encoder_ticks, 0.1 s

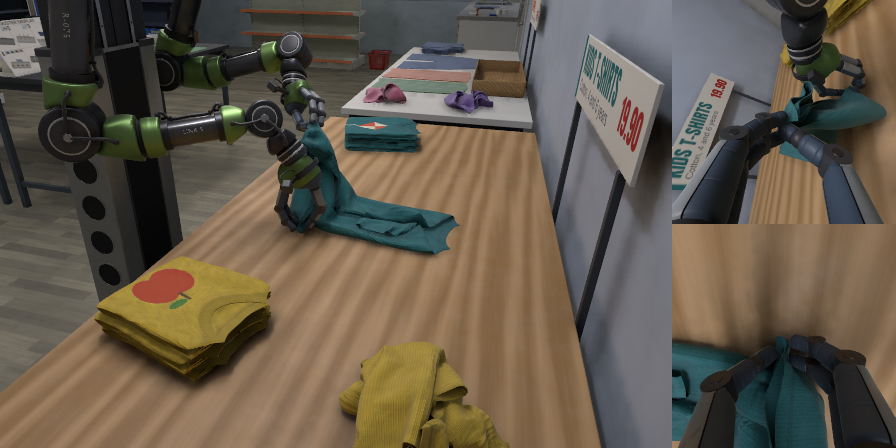R joints -30 -18 114 -18 -60 -152, 379 -80 19, 0 0 -100, -99 -11 0, 12, tips 0 -16 145, 12 15 146, -12 12 147. L joints 7 -31 136 38 -97 -36, 362 77 199, 62 -73 -29, -48 -5 -88, 0, tips 0 2 144, 12 -4 147, -12 -3 146. Torso joints 672. Base. Camera 716 -988 504, -24 86 -45, 96 28 0
1702,1844,3342,1845,1370,319,12,0,-16,145,12,15,146,-12,12,147,2131,1693,3599,2479,945,1641,0,0,2,144,12,-4,147,-12,-3,146,672,0,0,2048

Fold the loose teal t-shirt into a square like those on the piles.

1702,1844,3342,1845,1370,319,5,0,-12,145,12,11,146,-12,7,147,2131,1693,3599,2479,946,1641,0,0,-26,124,12,24,130,-12,22,131,672,0,0,2048
